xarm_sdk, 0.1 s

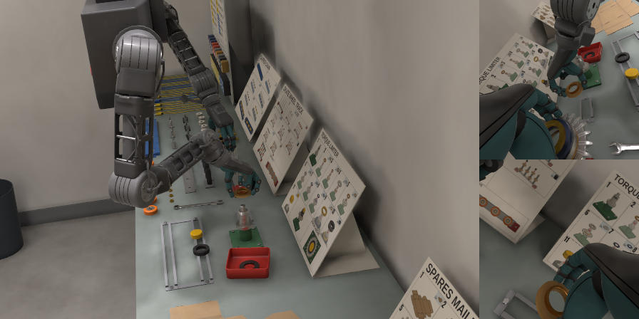R 294 -7 103, 1 0 -100, 100 5 1, 51, tips 15 13 125, 24 80 125, 6 79 125, -10 42 56. L 261 178 198, 1 -1 -100, -43 90 -1, 82, tips 15 2 125, 24 -94 125, 6 -96 126, -10 -43 56. Camera 85 -1766 1024, 11 90 -41, 98 -16 -9
right.set_servo_cartesian([293.7, -6.9, 102.8, 179.7, 0.2, 92.7])
right.set_gripper_position(452)
right.move_thumb(15.5, 13.3, 124.6)
right.move_index(23.7, 79.6, 125.5)
right.move_middle(6.3, 79.2, 125.1)
right.move_ring(-9.9, 42.2, 55.9)
left.set_servo_cartesian([260.8, 177.8, 197.7, -179.5, 0.3, -154.5])
left.set_gripper_position(724)
left.move_thumb(15.4, 1.7, 124.7)
left.move_index(23.9, -94.5, 125.5)
left.move_middle(5.9, -95.7, 125.7)
left.move_ring(-10.0, -43.0, 55.6)

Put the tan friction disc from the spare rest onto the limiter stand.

right.set_servo_cartesian([290.6, -33.4, 128.8, 179.8, 0.3, 92.7])
right.set_gripper_position(320)
right.move_thumb(16.3, 29.5, 122.5)
right.move_index(22.5, 70.6, 124.7)
right.move_middle(6.3, 71.2, 123.2)
right.move_ring(-9.9, 42.3, 55.8)
left.set_servo_cartesian([261.1, 177.5, 199.2, -179.5, 0.4, -154.5])
left.set_gripper_position(592)
left.move_thumb(18.3, -46.4, 118.7)
left.move_index(21.4, -66.7, 124.4)
left.move_middle(6.9, -72.0, 123.3)
left.move_ring(-9.9, -42.6, 55.9)
